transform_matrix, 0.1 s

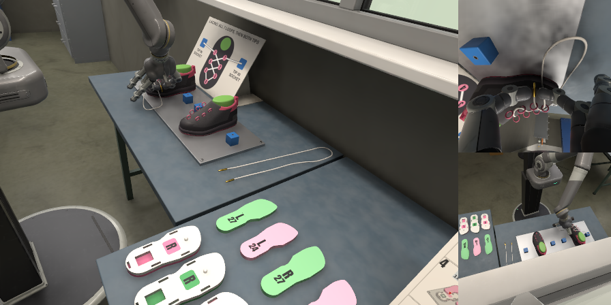R 566 44 58, 23 44 -87, -95 30 -10, 10, tips 0 -18 158, 30 115 165, 0 16 161, -30 115 165. Base. Camera 50 -923 532, 56 59 -58, 76 -64 9
matrix: -0.215 -0.948 0.235 0.566 -0.848 0.300 0.437 0.044 -0.485 -0.105 -0.868 0.058; gripper: 0.010; thumb: 0.000 -0.018 0.158; index: 0.030 0.115 0.165; middle: 0.000 0.016 0.161; ring: -0.030 0.115 0.165
base: 0.000 0.000 0.000

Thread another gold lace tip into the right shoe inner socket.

matrix: -0.239 -0.944 0.226 0.567 -0.847 0.316 0.427 0.051 -0.475 -0.089 -0.875 0.063; gripper: 0.013; thumb: 0.000 -0.019 0.158; index: 0.030 0.123 0.158; middle: 0.000 0.017 0.161; ring: -0.030 0.124 0.158
